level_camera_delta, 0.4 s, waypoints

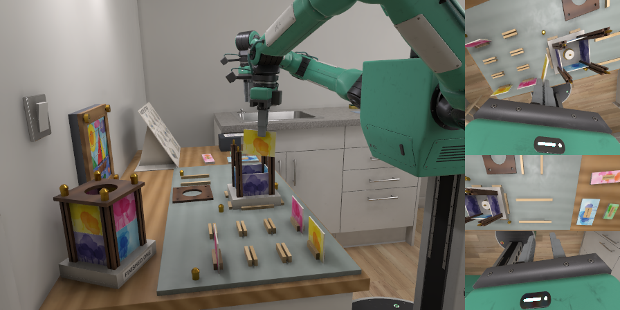R 60 114 1301, 1 100 -1, -30 1 95, 31. L 76 170 912, -6 100 2, 33 0 94, 2. Base. Camera 1225, -1 25 97, 100 3 0

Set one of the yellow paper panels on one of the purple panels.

R500500500 L495475571500448503498 B500500500
